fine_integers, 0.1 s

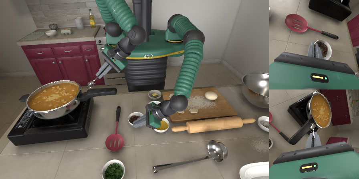R 434 -259 269, -16 -69 -71, -31 -65 70, 6. L 555 -106 36, -22 -68 -70, -97 11 21, 5. Base. Camera 1044 -105 626, -80 1 -60, 5 100 -5
43400,-25905,26936,23127,-4465,-372,557,55455,-10561,3610,16733,-17163,4635,472,0,0,0

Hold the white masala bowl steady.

43711,-20104,27090,24281,-5463,1513,0,55455,-10551,3597,16741,-17175,4629,6,-12,9,1
